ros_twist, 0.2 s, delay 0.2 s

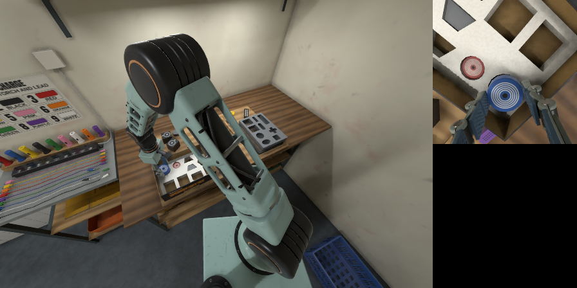R 376 372 83, 4 1 -100, -98 20 -4, 54. Base. Camera -5 130 724, 62 -4 -78, -7 -100 0

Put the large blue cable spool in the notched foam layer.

twist: {linear: {x: 0.000, y: 0.001, z: -0.020}, angular: {x: 0.00, y: 0.00, z: -0.03}}
gripper: {position: 0.046}
cmd_vel: {linear: {x: 0.000, y: 0.000}, angular: {z: 0.00}}
